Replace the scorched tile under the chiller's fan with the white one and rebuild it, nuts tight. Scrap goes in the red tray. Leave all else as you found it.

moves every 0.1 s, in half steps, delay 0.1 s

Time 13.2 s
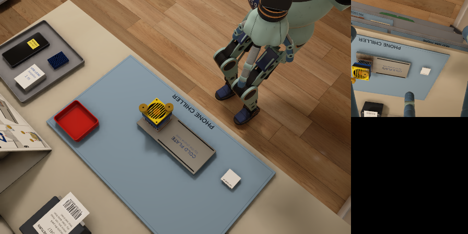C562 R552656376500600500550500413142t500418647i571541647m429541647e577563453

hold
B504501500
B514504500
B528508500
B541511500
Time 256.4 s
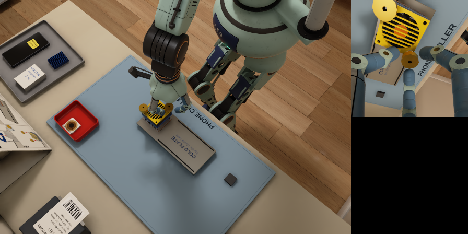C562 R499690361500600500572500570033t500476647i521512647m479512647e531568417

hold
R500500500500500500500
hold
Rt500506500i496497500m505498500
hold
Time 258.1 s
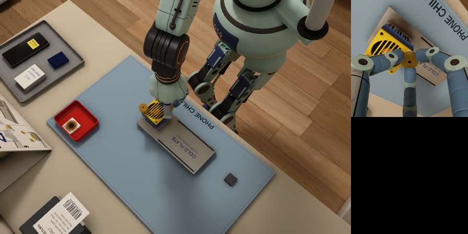C562 R499690361499600500569500427018t500483646i515509646m486509646e531568416

R500498500500610500500
R500498500500608500500
R500498500498610500500
R500498500498608500500m513489492
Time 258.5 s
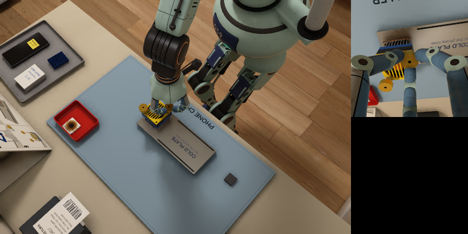C562 R499690362500600500492500400018t500483646i515508646m486509646e531568416

R500498500500608500500
R500500500500610500500
R500500500500608500500
R500500500500610500500
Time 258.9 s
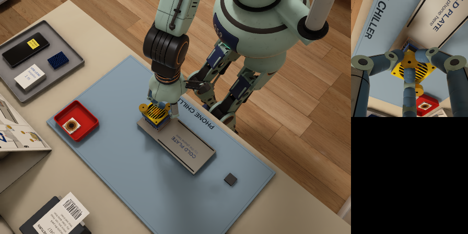C562 R499690362500600500421500439018t500483646i515509646m485509646e531568416

R500500500500610500500
R500500500500608500500
R500500500500608500500
R500498500500608500500
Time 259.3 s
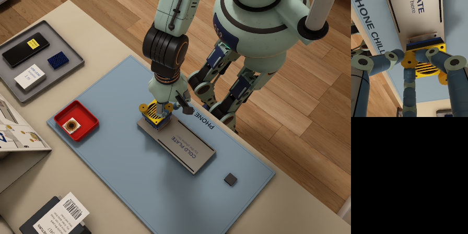C562 R499690362500600501402500517018t500483646i515509646m485509646e531568416

R500498500500610500500
R500500500500610502500i485490492
R500500500500608502500
R500498500500608500500
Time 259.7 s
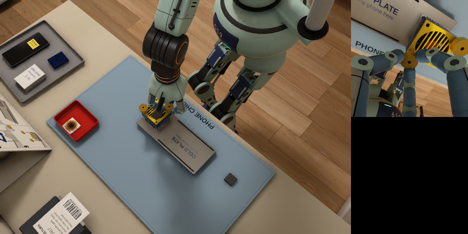C562 R499690362500600500446500584018t500483646i515509646m485509646e531568416

R500498500500610500500
R500500498500610500500
R500500498500602500500
R500498500500564500500
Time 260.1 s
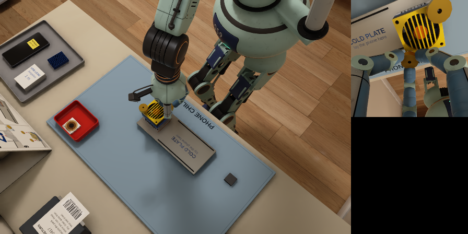C562 R499690362500600500525500597018t500483646i515509646m485509646e531568416

hold
Rt500512495i488491493m511490493
R500500500500500500500t500510496i490493495m508491495
Rt500507497i493494496m506493496
Rt500503499i497498499m503498499
R500500500500490500500t500499500i501501500m500501500
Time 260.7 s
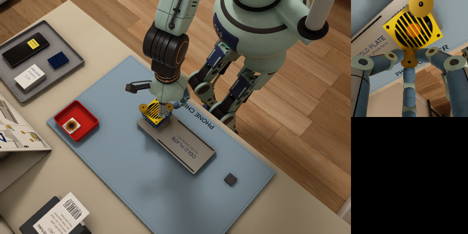C562 R499690362500600500534500594019t500483647i516508647m484508646e531568417

R500500500500450500500t500497500i502502500m498502500
R500500500500406500500t500495500i504502500m496503500
R500500500500388500500t500494499i505502499m495503499
R500500500500384500500i504502500m496502500
